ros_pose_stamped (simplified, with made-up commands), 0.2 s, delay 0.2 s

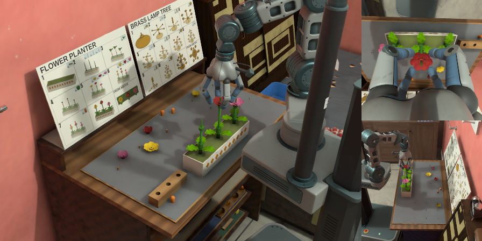R 333 100 235, 1 1 -100, 53 85 2, 52, tips 0 -36 157, 36 0 157, 0 35 157, -37 0 157. Camera -588 1130 1089, 61 -56 -57, -67 -74 1
pose: {position: {x: 0.3332, y: 0.1002, z: 0.2347}, orientation: {x: 0.275, y: 0.961, z: 0.009, w: 0.005}}
gripper: {position: 0.0524}
thumb: {thumb_x: 0.0000, thumb_y: -0.0360, thumb_z: 0.1572}
index: {index_x: 0.0357, index_y: 0.0000, index_z: 0.1573}
middle: {middle_x: 0.0000, middle_y: 0.0354, middle_z: 0.1573}
ring: {ring_x: -0.0374, ring_y: 0.0000, ring_z: 0.1573}

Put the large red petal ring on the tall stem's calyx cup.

pose: {position: {x: 0.3353, y: 0.1026, z: 0.2609}, orientation: {x: 0.273, y: 0.962, z: 0.009, w: 0.005}}
gripper: {position: 0.0688}
thumb: {thumb_x: 0.0000, thumb_y: -0.0441, thumb_z: 0.1573}
index: {index_x: 0.0443, index_y: 0.0000, index_z: 0.1573}
middle: {middle_x: 0.0000, middle_y: 0.0441, middle_z: 0.1573}
ring: {ring_x: -0.0441, ring_y: 0.0000, ring_z: 0.1573}
